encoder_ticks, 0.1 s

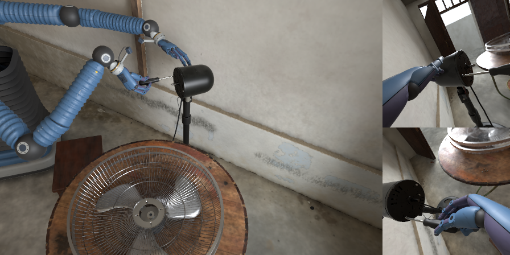R joints 66 47 -21 103 40 -95 140, 898 -446 837, 75 44 -50, 4 -78 -62, 18, tips 14 25 145, 23 57 142, 6 61 142, -9 36 58. L joints 105 -11 -78 29 113 -36 -16, 1039 -350 818, 4 -54 -84, -68 60 -41, 6, tips 62 -120 84, 26 -136 133, 1 -146 137, -19 -135 133. Torso joints 125. Camera 765 -1476 1616, 23 65 -73, 96 -29 5
2794,2581,1806,3218,2505,965,3636,18,14,25,145,23,57,142,6,61,142,-9,36,58,3246,1921,1162,2376,3329,1641,1861,6,62,-120,84,26,-136,133,1,-146,137,-19,-135,133,125

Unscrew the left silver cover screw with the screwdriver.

2810,2587,1766,3231,2444,959,3616,4,15,41,144,22,50,139,6,51,138,-9,36,58,3246,1921,1162,2376,3330,1641,1860,6,62,-121,84,26,-136,132,1,-146,137,-19,-135,133,125
